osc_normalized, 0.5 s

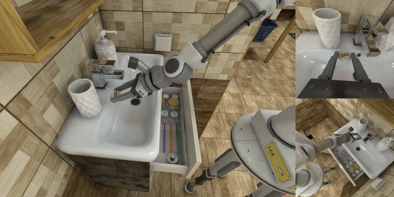R 653 -36 1074, 81 -11 -58, -11 -99 4, 43. Camera 504 320 1455, 7 -67 -74, -100 -10 0

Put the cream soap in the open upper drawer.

[-0.664, 0.215, 0.097, -0.275, 0.286, 0.608, 0.18]
